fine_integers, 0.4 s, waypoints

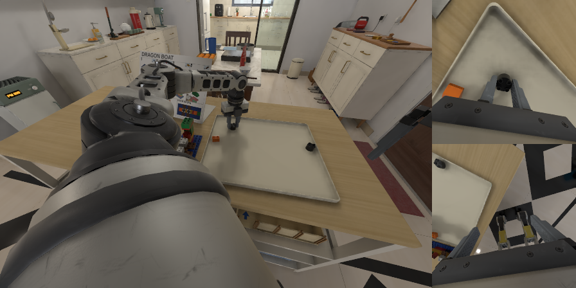R 402 27 263, 0 0 -100, 0 -100 0, 110. L 417 527 24, 0 0 -100, 98 -20 0, 30. Base. Head 62 44. Camera 79 72 447, 34 63 -70, 88 -47 0
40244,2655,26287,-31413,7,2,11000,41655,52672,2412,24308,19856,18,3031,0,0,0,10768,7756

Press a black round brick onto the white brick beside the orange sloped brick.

40247,2665,26312,-31413,7,2,11000,40792,52446,8243,24655,19407,27,4,1,-2,-5,10742,7754
